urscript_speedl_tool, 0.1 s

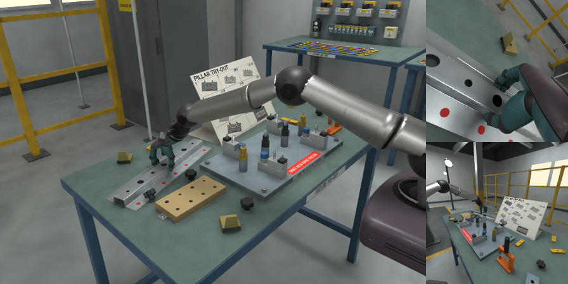R -194 590 1005, 1 100 0, -85 0 52, 40, tips 14 19 124, 24 74 125, 6 75 125, -10 43 56, -22 41 51. Base. Camera 591, -2 45 89, 100 4 0

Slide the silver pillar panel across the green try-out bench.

speedl(in_tool([0.000, 0.000, 0.000, 0.00, 0.00, 0.00]), a=5)
rq_move(187)
set_thumb([0.000, 0.000, 0.000])
set_index([0.000, 0.000, 0.000])
set_middle([0.000, 0.000, 0.000])
set_ring([0.000, 0.000, 0.000])
set_little([0.000, 0.000, 0.000])
set_base([0.000, 0.000, 0.00])
